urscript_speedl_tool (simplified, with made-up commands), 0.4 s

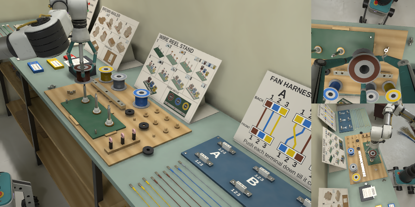R -287 583 1246, 0 100 0, -18 0 98, 50, tips 0 -30 198, 28 17 199, -27 17 199. Base. Camera 747, 2 50 86, 100 -5 0

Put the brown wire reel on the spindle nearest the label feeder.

speedl(in_tool([-0.005, -0.005, 0.025, -0.13, 0.00, 0.00]), a=5)
rq_move(203)
set_thumb([0.000, 0.000, 0.000])
set_index([0.000, 0.000, 0.000])
set_middle([0.000, 0.000, 0.000])
set_base([0.000, 0.000, 0.000])
